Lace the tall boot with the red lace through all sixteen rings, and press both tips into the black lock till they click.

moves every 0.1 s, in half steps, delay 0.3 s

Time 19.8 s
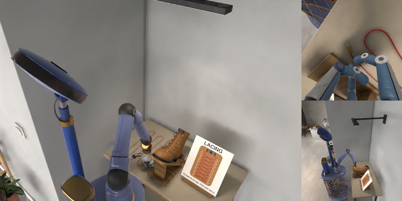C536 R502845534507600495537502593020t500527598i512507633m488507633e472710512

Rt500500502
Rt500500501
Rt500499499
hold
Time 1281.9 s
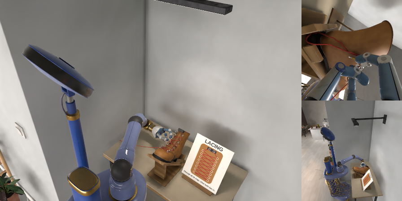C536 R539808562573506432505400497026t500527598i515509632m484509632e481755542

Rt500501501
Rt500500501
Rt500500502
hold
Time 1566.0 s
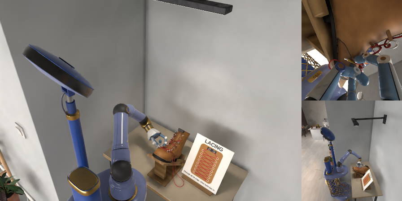C536 R524802537554533423527406478024t500527598i515508632m485508632e460726534

Rt500501501
R503500497t500501502
hold
hold
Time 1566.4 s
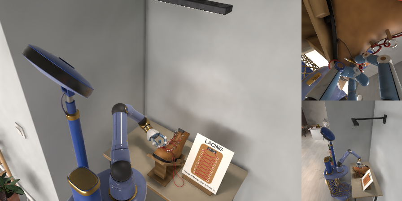C536 R524803537557533425527406479024t500527598i515509633m486509632e459726534

R503500499500502500500t500499499
R503500499499504502500
R503500499499504502500
R503500499500504500500t500500499
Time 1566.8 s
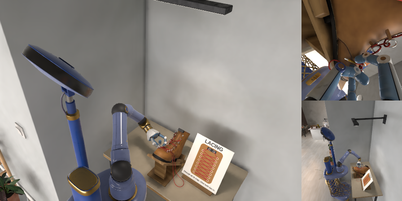C536 R524802537556533424527406479025t500528599i515508633m486508632e459726534

hold
hold
Rt500500501i497498501m504498501
Rt500500502
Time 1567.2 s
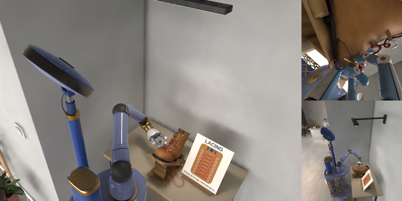C536 R525802537554533423527406478024t500527598i514508632m485508632e460727535

hold
Rm500500501
Rt500500498i501500501m498501501
Ri502501502m497501502
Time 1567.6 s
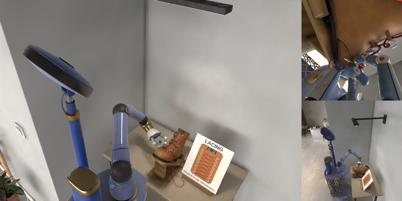C536 R525802537554533423527406478020t500527599i512507633m489506633e460727535

Ri503501502
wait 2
R502500496t500500501i496498501m504498501
hold
Rt500500502
Ri500500501m500500501
R502502496i502501502m498501502
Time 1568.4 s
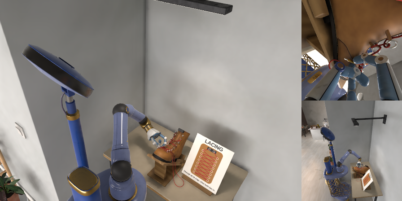C536 R524802537554533423527406478018t500527598i511506633m489506633e460726535

Rt500500498
Ri503501502m497501502
hold
hold
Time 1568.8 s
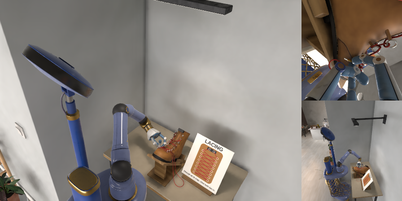C536 R524802537554533423527406478015t500527599i509505634m491505633e460726535

hold
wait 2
Rt500500502i496498500m504498500
Rt500501503
Ri496498499
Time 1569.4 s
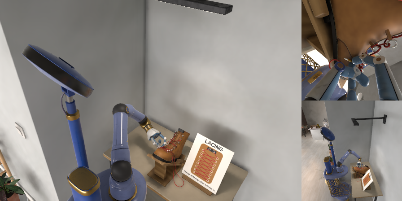C536 R524802537554533423527406478015t500527597i509505634m491505633e460726535

Rt500500498i497499499
Rt500499499i497499499m502499499
hold
Rt500499499
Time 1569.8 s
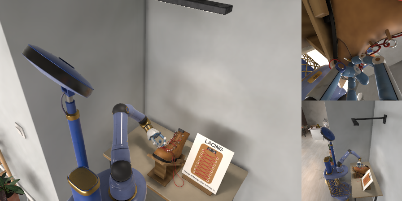C536 R524802537554533423527406478014t500528599i508504634m492504634e460726534

hold
R502502496t500501500i498500500
Rt500501501m501500500
Rt500501502
Rt500500502
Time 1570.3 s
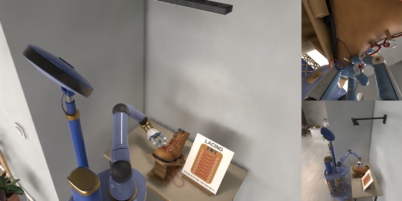C536 R524802537554533423527406478014t500527598i508504634m492504634e460726534

hold
R501500498
R499498502
R498496504
R496494505t500499498
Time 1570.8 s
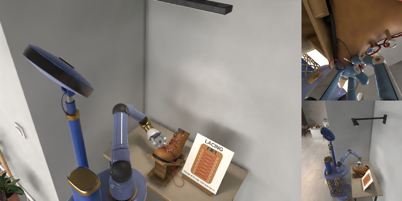C536 R524802538554533423527406478014t500527600i508504634m492504634e460726534

R494490508
R494490508t500500499
hold
Rt500501501i498499499m502499499
